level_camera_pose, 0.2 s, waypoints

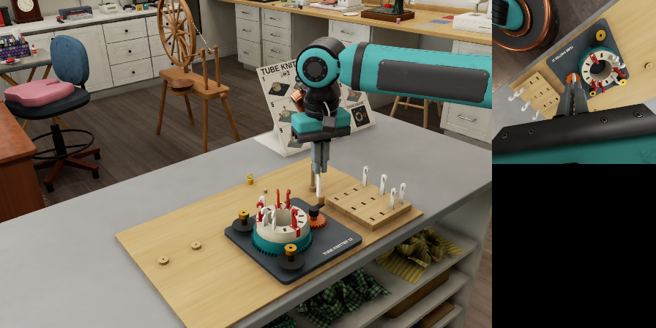R 134 459 850, 0 100 1, -97 1 -25, 4. Camera 674, -2 46 89, 100 5 0
R533615463500600501403501475004

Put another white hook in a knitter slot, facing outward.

R519611455500600500401500487000
